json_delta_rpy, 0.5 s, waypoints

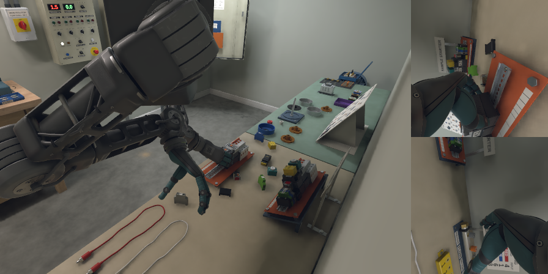R 34 -193 213, -34 -61 -72, 89 -45 -4, 96, tips 15 -12 123, 21 106 124, 4 106 125, -13 107 122. L 213 198 53, 53 52 -66, -69 73 2, 53, tips 15 -13 124, 21 -81 125, 4 -81 125, -13 -81 122. Base. Camera 40 -648 687, 10 85 -51, 99 -10 2

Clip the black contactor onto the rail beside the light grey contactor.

{"right": {"position": {"x": -0.1, "y": 0.1, "z": 0.2}, "thumb": {"thumb_x": -0.1, "thumb_y": 0.1, "thumb_z": 0.0}, "index": {"index_x": 0.0, "index_y": -0.1, "index_z": 0.0}, "ring": {"ring_x": 0.0, "ring_y": -0.1, "ring_z": 0.0}}, "left": {"position": {"x": -0.3, "y": 1.0, "z": -2.0}, "rotation": {"roll": 0.2, "pitch": 0.2, "yaw": -0.2}, "grip": 0.84, "thumb": {"thumb_x": 0.2, "thumb_y": 13.5, "thumb_z": -0.9}, "index": {"index_x": -0.1, "index_y": -16.8, "index_z": 0.0}, "middle": {"middle_x": -0.1, "middle_y": -16.4, "middle_z": 0.0}, "ring": {"ring_x": -0.1, "ring_y": -14.1, "ring_z": 0.1}}}
